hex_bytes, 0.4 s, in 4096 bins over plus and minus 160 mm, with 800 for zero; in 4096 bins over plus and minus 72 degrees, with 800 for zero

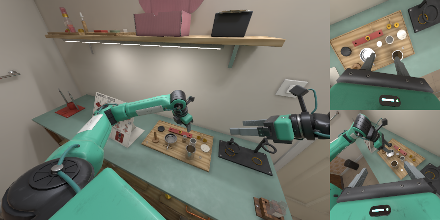R 268 275 280, -59 58 56, 78 25 57, 110. L 114 450 463, 27 95 18, 55 0 -84, 59. Base. Camera 660, 0 58 81, 100 0 0

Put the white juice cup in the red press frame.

7FE8057FE80080080000095488CBED7C97728BB76A800800800
